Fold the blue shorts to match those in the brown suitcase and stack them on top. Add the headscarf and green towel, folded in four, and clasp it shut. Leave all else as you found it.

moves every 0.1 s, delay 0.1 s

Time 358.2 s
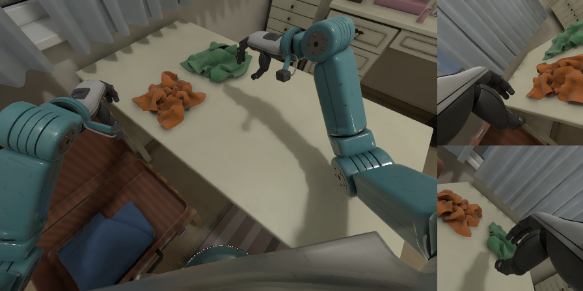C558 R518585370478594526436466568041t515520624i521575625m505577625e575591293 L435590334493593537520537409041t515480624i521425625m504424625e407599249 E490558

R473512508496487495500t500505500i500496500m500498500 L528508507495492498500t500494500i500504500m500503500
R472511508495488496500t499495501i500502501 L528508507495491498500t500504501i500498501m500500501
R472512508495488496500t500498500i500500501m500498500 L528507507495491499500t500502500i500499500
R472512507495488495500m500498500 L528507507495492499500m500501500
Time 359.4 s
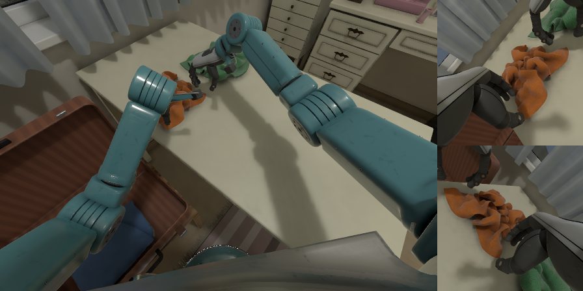C558 R486608378496600501407496537039t515520624i521573626m504574625e548569310 L458607344498600504553505415038t515480624i521427625m504426625e438597267 E490558

L500506503
R500502501500500499500
hold
R500500500 L500500500
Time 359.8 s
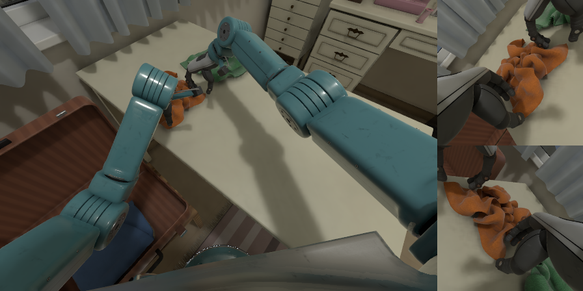C558 R484612379500600500407500536039t515520624i521573626m504574625e540562311 L458610345500600500555500416038t515480624i521427625m504426625e440596269 E490558

hold
hold
R499503499 L500504500
R498506499 L500508501e496501498
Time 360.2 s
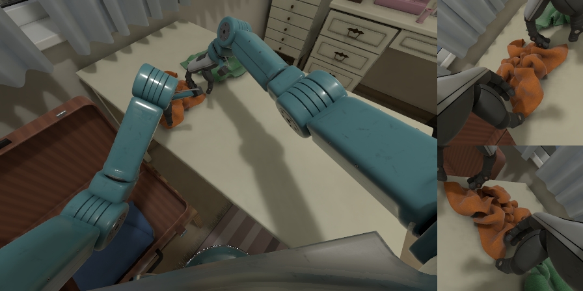C558 R484612379500600500407500536039t515520624i521573626m504574625e541562311 L459610345500600500555500416038t515480624i521427625m504426625e440596269 E490558

R498507498 L500511501
R498507498e503502500 L500511501
R498508498e503502501 L501510500
R499507499e501501500 L501509501
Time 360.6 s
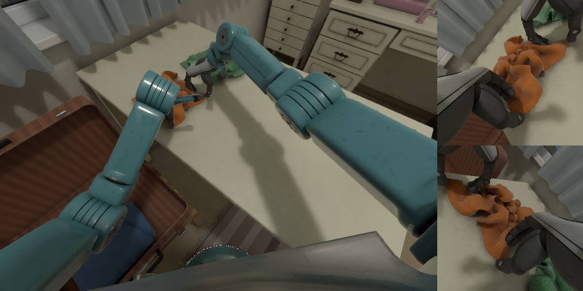C558 R483615378500600500407500536039t515520624i521573626m504574625e541563310 L459615345500600500555500416038t515480624i521427625m504426625e439597267 E490558

R499504499 L500506500
hold
L500500500
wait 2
R500501500 L500501500
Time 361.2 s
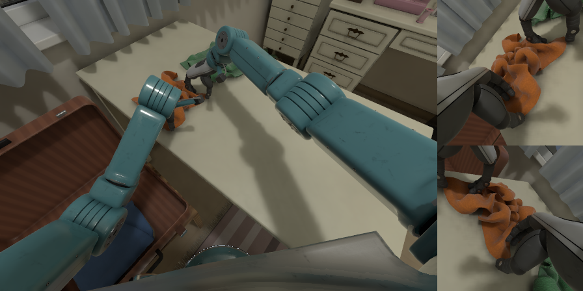C558 R483616378500600500407500536039t515520624i521573626m504574625e541563310 L459616346500600500555500416038t515480624i521427625m504426625e439598267 E490558

R500503500 L500503500
R500504500 L500504500
R500504500 L500504500
R500505500 Li500499500
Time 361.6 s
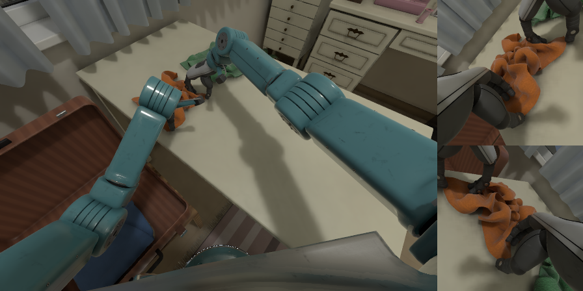C558 R482617378500600500407500536039t515520624i521573625m504574625e540563311 L459617346500600501555501416038t515480624i521427625m504427625e439598267 E490558

R501505500500499500500i500501500 L500504500
hold
Ri500502500 Lt500500501
L500505500m501499501
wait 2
